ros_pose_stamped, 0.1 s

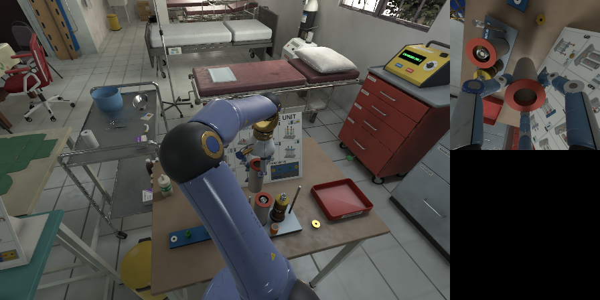R 473 -91 207, -1 0 -100, 99 -10 -1, 48, tips 0 -32 146, 28 16 145, -27 16 145. Base. Camera 21 132 760, 71 -16 -69, -23 -97 0
pose: {position: {x: 0.4730, y: -0.0911, z: 0.2070}, orientation: {x: -0.743, y: -0.669, z: 0.005, w: 0.005}}
gripper: {position: 0.0481}
thumb: {thumb_x: 0.0000, thumb_y: -0.0322, thumb_z: 0.1458}
index: {index_x: 0.0278, index_y: 0.0164, index_z: 0.1455}
middle: {middle_x: -0.0274, middle_y: 0.0162, middle_z: 0.1455}
base: {forward: 0.0000, left: 0.0000, turn_left: 0.000}

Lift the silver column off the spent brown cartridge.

pose: {position: {x: 0.4810, y: -0.0528, z: 0.1728}, orientation: {x: -0.743, y: -0.670, z: 0.002, w: 0.003}}
gripper: {position: 0.0336}
thumb: {thumb_x: 0.0000, thumb_y: -0.0218, thumb_z: 0.1424}
index: {index_x: 0.0159, index_y: 0.0092, index_z: 0.1409}
middle: {middle_x: -0.0155, middle_y: 0.0090, middle_z: 0.1412}
base: {forward: 0.0002, left: -0.0001, turn_left: 0.000}
